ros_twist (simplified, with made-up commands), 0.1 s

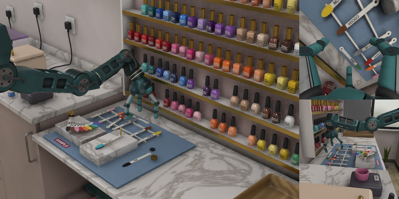R 648 -139 862, -11 -9 -99, -22 97 -7, 115, tips 0 -66 152, 57 33 153, -57 33 152. Base. Camera -672 -1148 1709, 73 53 -43, 59 -81 -1

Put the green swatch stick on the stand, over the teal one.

twist: {linear: {x: -0.001, y: -0.005, z: -0.036}, angular: {x: 0.00, y: 0.00, z: 0.00}}
gripper: {position: 0.115}
thumb: {thumb_x: 0.000, thumb_y: 0.000, thumb_z: 0.000}
index: {index_x: 0.000, index_y: 0.000, index_z: 0.000}
middle: {middle_x: 0.000, middle_y: 0.000, middle_z: 0.000}
cmd_vel: {linear: {x: 0.000, y: 0.000}, angular: {z: 0.00}}
